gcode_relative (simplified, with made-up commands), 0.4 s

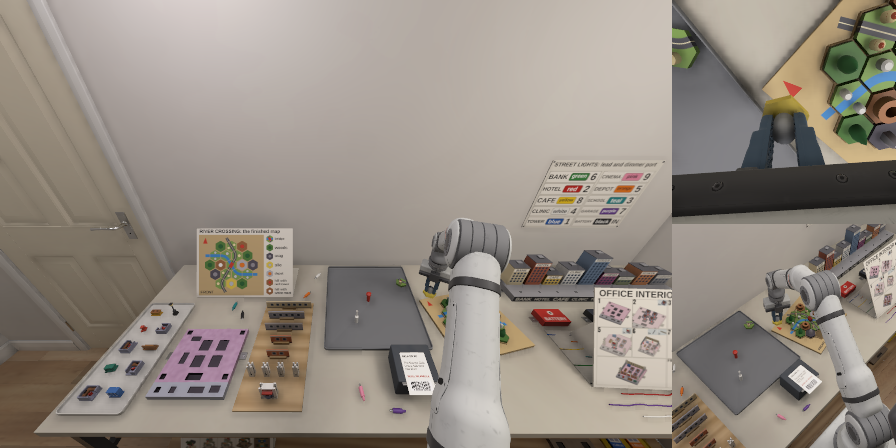R 661 -225 99, 0 1 -100, -49 -87 0, 18. Base. Camera 14 150 770, 87 0 -50, 0 -100 0

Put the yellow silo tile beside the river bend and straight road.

G91 G1 X-60.6 Y-66.5 Z0.0 A-0.1 B-0.4 C1.2 S0.1
